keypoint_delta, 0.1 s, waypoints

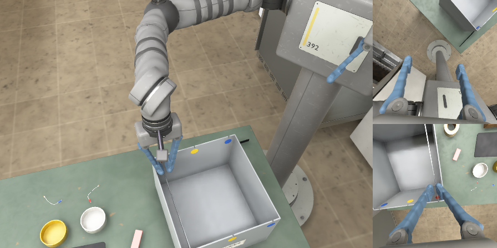R -51 704 391, 5 99 -14, -95 0 -32, 6. L 389 492 461, 0 100 0, -75 0 67, 124. Camera 894, 1 80 60, 100 -1 0

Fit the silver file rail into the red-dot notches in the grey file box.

R511450520502500501494500499
